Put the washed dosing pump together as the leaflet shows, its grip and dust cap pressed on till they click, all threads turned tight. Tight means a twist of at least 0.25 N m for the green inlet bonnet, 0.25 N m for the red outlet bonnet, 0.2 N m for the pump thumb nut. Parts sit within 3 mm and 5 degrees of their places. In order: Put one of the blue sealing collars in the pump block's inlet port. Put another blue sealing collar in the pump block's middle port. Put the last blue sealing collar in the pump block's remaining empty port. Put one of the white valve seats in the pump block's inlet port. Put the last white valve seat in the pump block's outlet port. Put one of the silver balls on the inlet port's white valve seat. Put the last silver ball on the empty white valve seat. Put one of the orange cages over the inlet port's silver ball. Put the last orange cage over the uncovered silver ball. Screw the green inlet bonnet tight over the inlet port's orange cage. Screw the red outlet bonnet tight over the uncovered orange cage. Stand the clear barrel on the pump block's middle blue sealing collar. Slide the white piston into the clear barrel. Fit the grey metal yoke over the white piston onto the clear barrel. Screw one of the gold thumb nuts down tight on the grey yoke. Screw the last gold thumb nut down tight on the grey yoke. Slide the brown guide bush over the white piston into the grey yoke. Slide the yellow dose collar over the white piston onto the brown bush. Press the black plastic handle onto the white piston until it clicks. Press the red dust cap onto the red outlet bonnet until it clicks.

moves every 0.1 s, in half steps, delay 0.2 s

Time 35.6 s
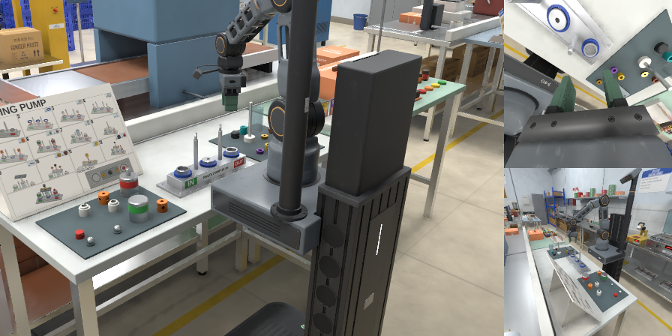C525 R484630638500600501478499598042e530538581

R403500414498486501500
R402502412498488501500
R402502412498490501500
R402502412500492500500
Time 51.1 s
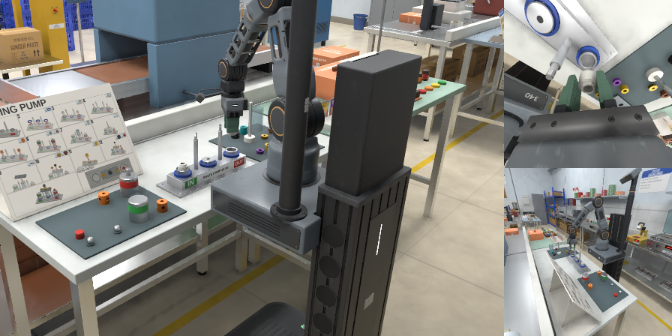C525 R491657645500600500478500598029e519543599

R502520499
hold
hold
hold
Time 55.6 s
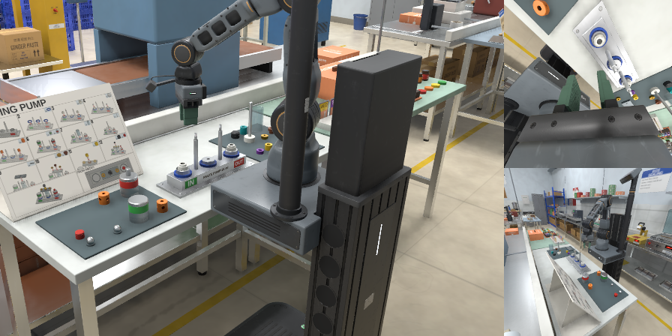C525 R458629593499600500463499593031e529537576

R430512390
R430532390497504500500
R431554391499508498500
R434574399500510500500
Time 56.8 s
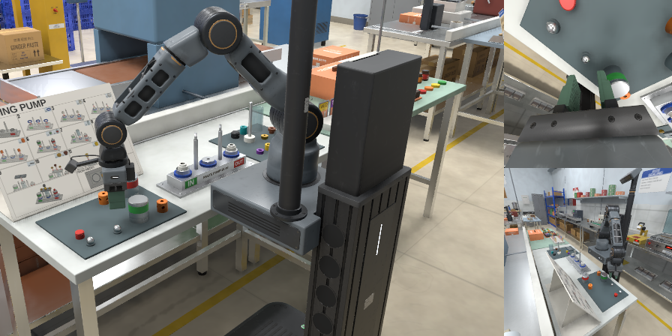C525 R422667536500600501474500597031e481561556

hold
hold
hold
hold
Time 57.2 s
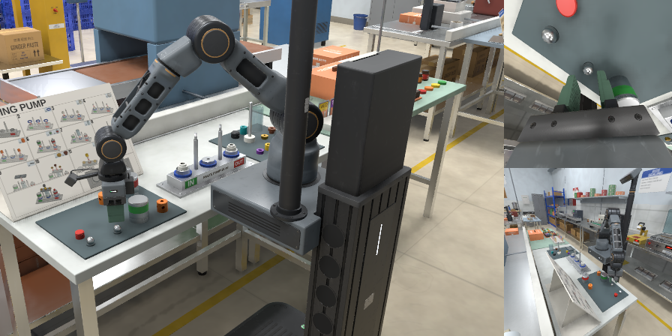C525 R422671536499600500475500597031e480563555

R500508500
R498520501
R498532501
R500538500
R500534500
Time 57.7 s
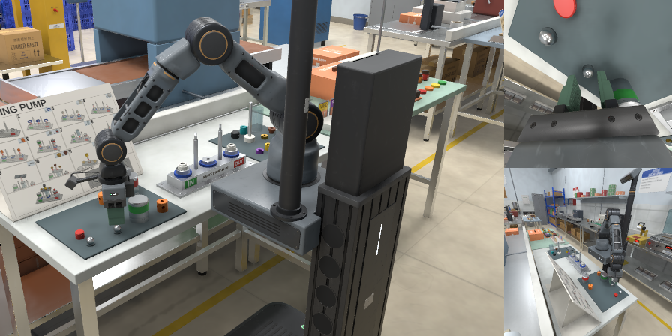C525 R422675536500600500475500597031e478565555

R500526500
hold
hold
R500500500
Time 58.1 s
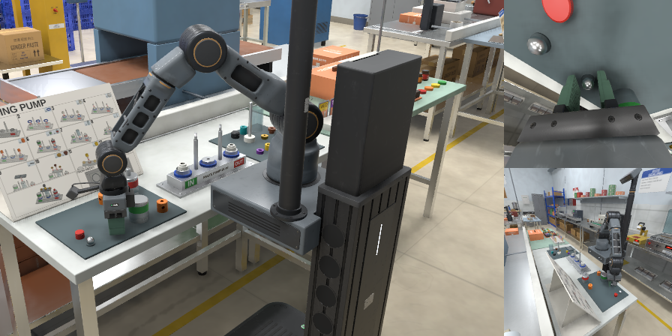C525 R422681536500600500475500597031e476568554

R500500500500500500483
R500500500
hold
hold
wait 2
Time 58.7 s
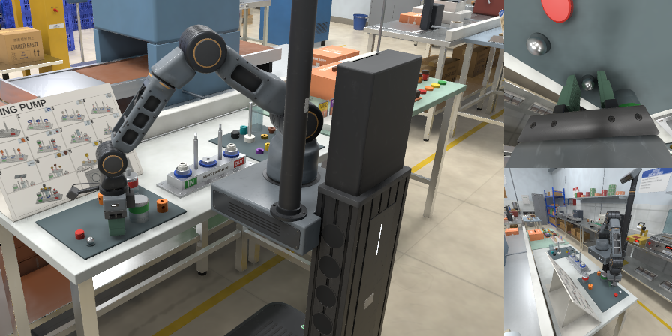C525 R422681536499600500475500597025e476568554

hold
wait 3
R500482500
R500460500
R501432502
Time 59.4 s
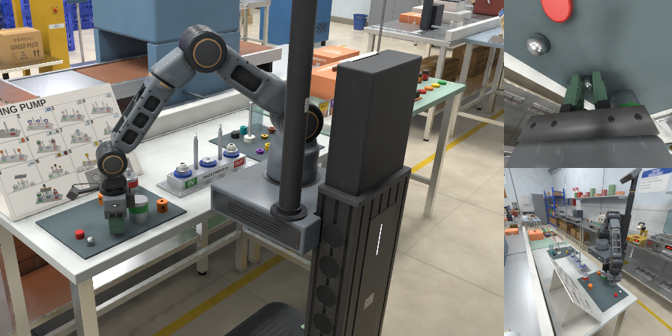C525 R422681536500600500475500597017e476567554

R503410503
R508396516502498499500
R518396534502496499500
R531420563499494498500
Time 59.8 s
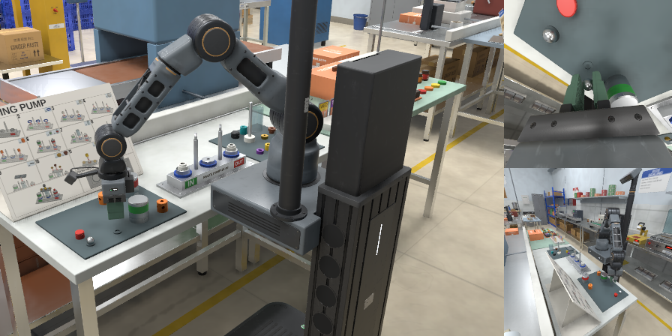C525 R423662537499600500475500597017e485558558

R542448585499494498500
R548474603500494500500
R553492609502494499500
R555500610502496499500
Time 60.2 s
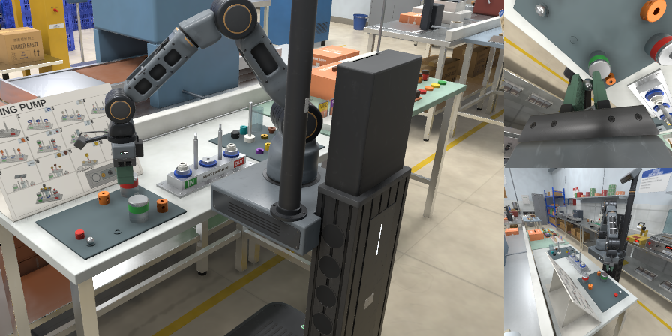C525 R429649551500600499471501596017e497547567

R555502610
R555502610
R555502610501502502500
R552506610501506502500
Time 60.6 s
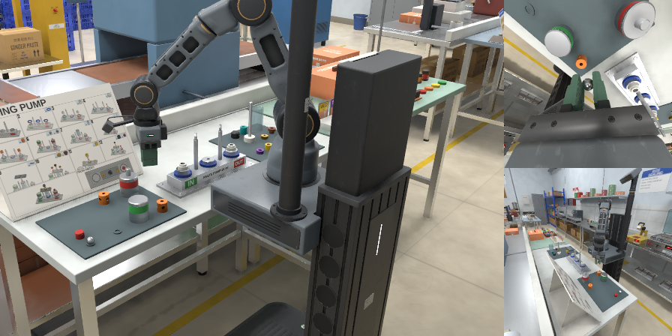C525 R441649575500600499469501595017e506543576

R551514606502506499500
R543536589502506499500
R533554569
R519552542502502499500
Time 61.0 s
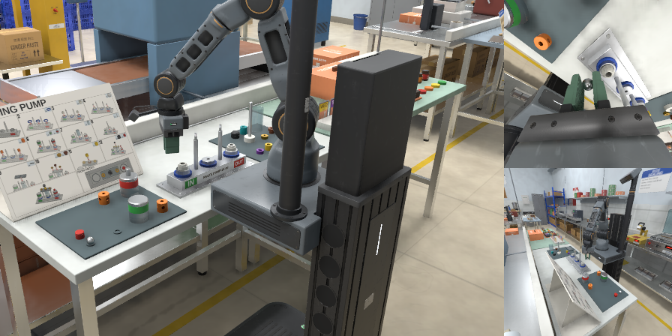C525 R452651598499600499472500596017e509542582

R510538518
R504520505
hold
hold
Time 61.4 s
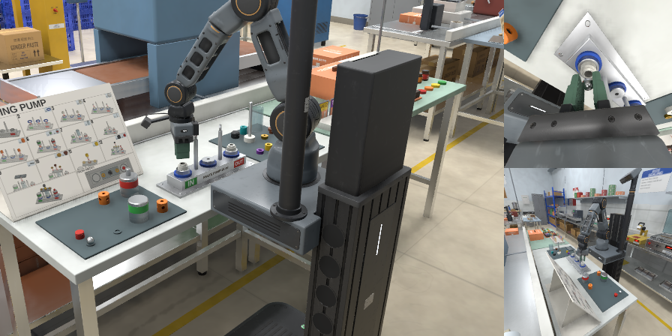C525 R456661606500600500474500596017e504544586

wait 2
R498506501501502502500
R498510501
R500512500
R500510500
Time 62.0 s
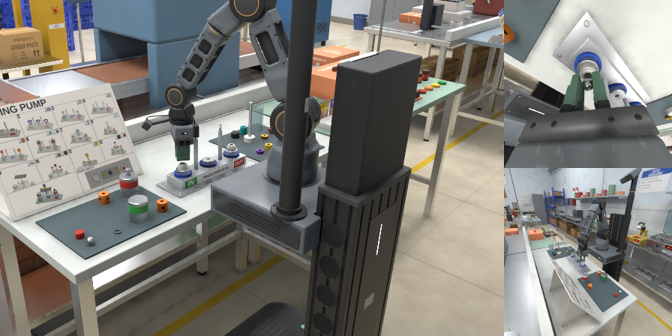C525 R456662606499600500474499597017e503545587

R500512500
R500512500
R500508500
hold
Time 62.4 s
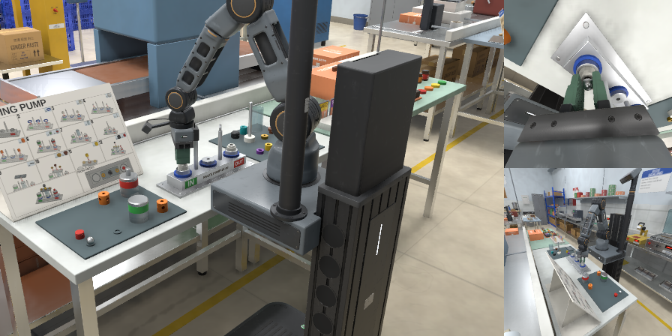C525 R455664606499600501474499597017e501546587

hold
R500502500500500500510
R500502500500500500509
hold
hold
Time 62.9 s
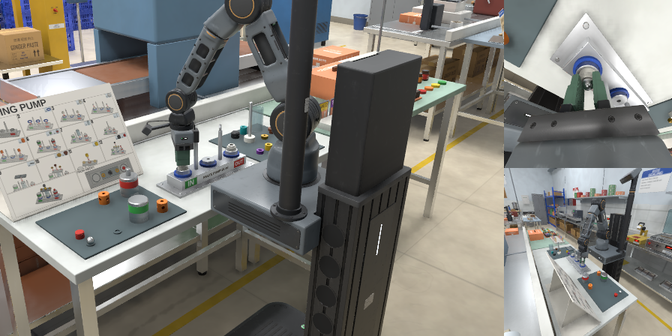C525 R456665606499600501474499597018e501546587

hold
hold
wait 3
R500482500
R500458500
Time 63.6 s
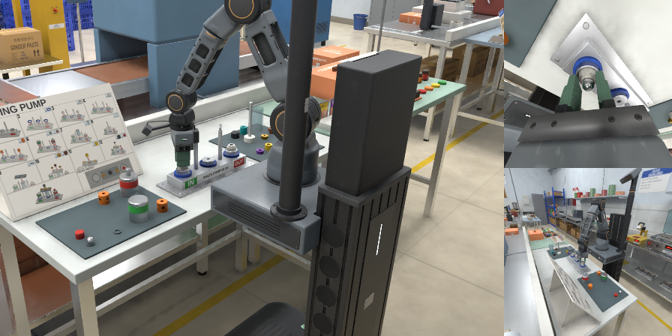C525 R456665606499600501474499597026e501546588

R499432498
R496418493
R486430473499502498500
R472460450499504498505
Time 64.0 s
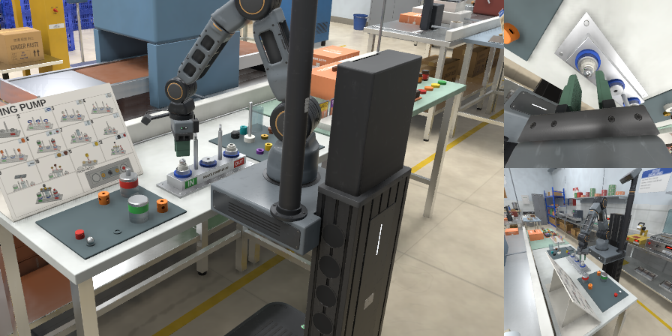C525 R455650605499600501475499597026e511542584

R455484426500508500500
R444496404500510500500
R439500392500512500500
R438502390500514500500
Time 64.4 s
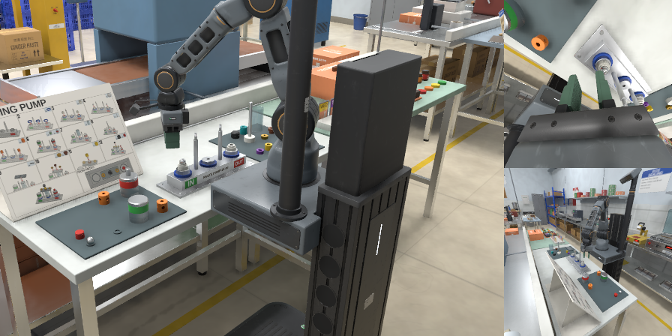C525 R447646590499600501480499598026e510541579

R438502390498518501500
R437502389497520500500
R438502390497522500500
R437502389498524501500
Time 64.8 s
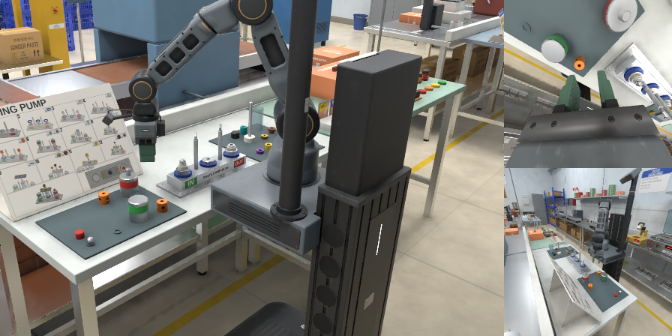C525 R432646563500600501494499600031e500545571

R437512389498526501500
R437526389500528500500
R440550396500528500500
R443572402498528501500
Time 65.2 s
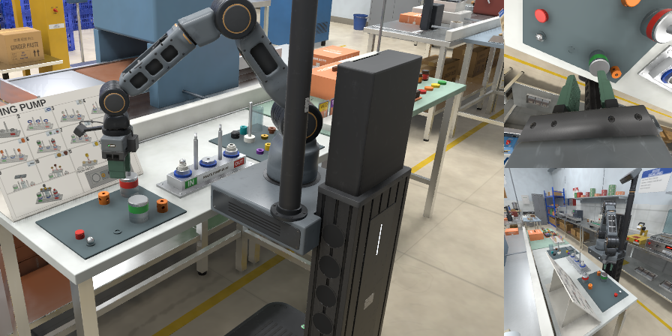C525 R420649542500600501511499599031e489553561

R453586417498524501500
R464588434498520501500
R477568459498512501500
R489544483498506501500
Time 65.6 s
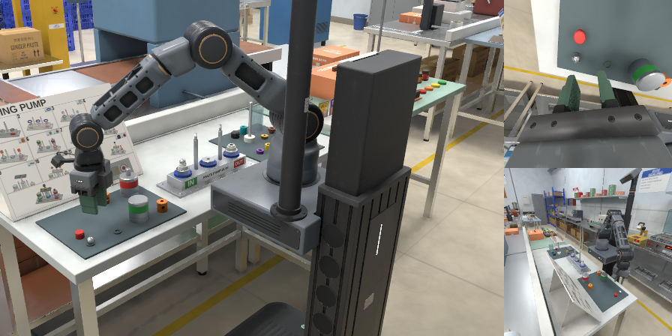C525 R410665524500600501529499596031e476569550

R496522495
R500508500
hold
hold
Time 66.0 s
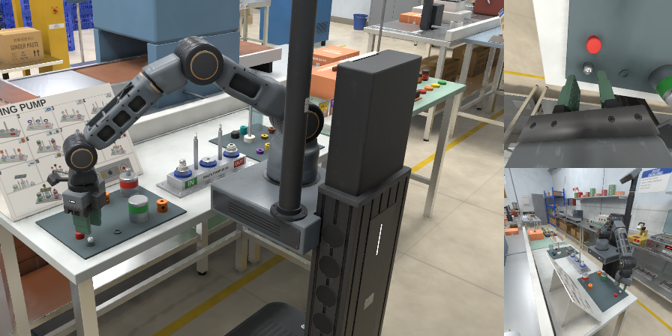C525 R409671521500600500531500595031e474574548

hold
R498510501
R500520500
R500534500
R500540500
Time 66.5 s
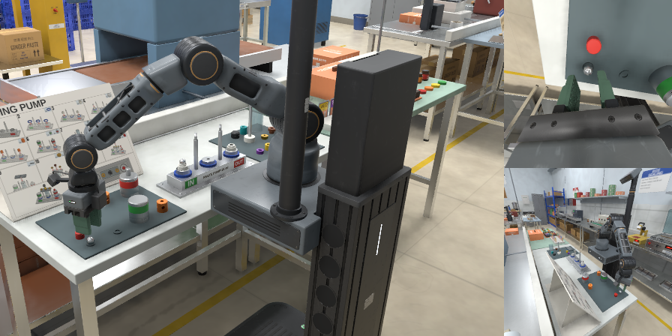C525 R409673522500600500531500595031e473575548

R501536502
R500524500
R500512500
hold
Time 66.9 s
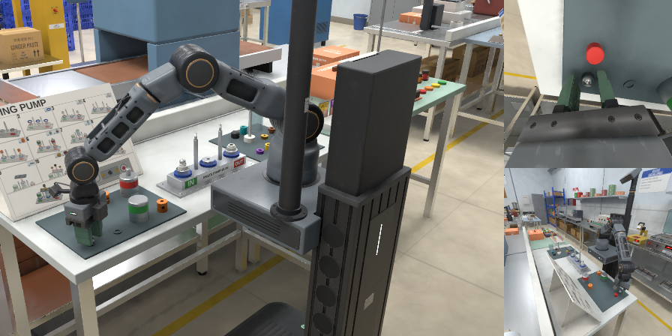C525 R409680522500600500531500595031e471579547

hold
R500498500500500500483
R500500500
hold
hold
